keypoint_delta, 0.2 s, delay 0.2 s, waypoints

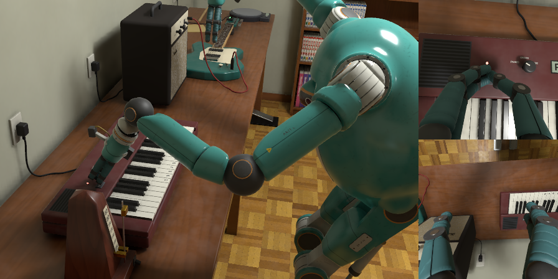R 39 441 1596, 0 100 0, -17 0 -99, 126, tips 0 -75 146, 12 74 147, -12 74 147. L -264 705 1102, -50 86 10, 17 -1 99, 0, tips 0 6 145, 12 -3 146, -12 -3 146. Camera 795, 2 47 88, 100 -4 0

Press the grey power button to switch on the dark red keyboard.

R500500500 L501483501501501499501501499t500499499i500500500m500500500
